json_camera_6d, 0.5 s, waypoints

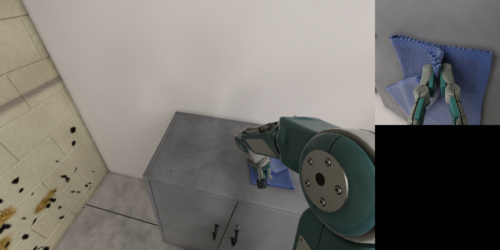R 291 187 619, 51 71 49, -85 30 44, 4. Base. Camera 612, 0 -76 -65
{"arm": {"position": [0.291, 0.187, 0.619], "rotation": [-0.167, 0.640, -0.750, -0.846, 0.297, 0.442], "gripper": 0.004}, "base": [0.000, 0.000, 0.000]}

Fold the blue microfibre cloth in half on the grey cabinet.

{"arm": {"position": [0.288, 0.199, 0.628], "rotation": [-0.173, 0.638, -0.750, -0.845, 0.295, 0.446], "gripper": 0.029}, "base": [0.000, 0.000, 0.000]}
